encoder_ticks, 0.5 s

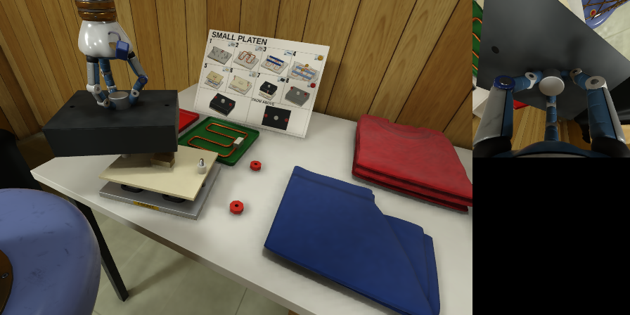R joints 5 23 31 113 -17 48 -90, 446 145 196, 1 -1 -100, -58 82 -1, 33, tips 0 -24 146, 21 13 146, -21 12 146. Torso joints 578. Camera 109 -271 416, 74 30 -60, 42 -90 7
2105,2306,2401,3336,1859,2593,1023,33,0,-24,146,21,13,146,-21,12,146,578

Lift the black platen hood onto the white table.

1969,2437,2468,3204,1756,2645,894,18,0,1,132,-11,-7,124,11,-6,123,578
